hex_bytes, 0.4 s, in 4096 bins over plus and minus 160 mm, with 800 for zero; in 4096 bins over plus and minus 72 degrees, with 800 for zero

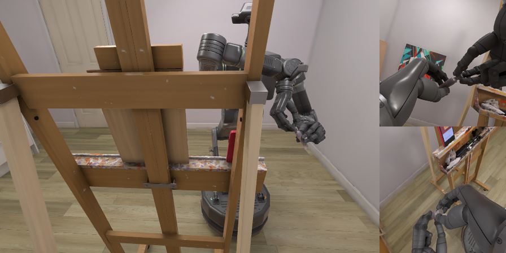R 377 319 620, 49 76 -43, -86 35 -36, 6, tips 15 35 124, 24 56 126, 6 56 125, -10 42 56, -22 42 51. L 406 358 600, -73 21 -65, -42 61 67, 7, tips 15 -35 125, 24 -58 126, 6 -56 126, -10 -43 56, -22 -42 50. Camera 1341, -1 44 90, 100 3 0

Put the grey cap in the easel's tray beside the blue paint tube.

7F87F67F180580749AFFF800800800800800800800800800800800800800800800805803800800800800FFF800800800800800800800800800800800800800800800
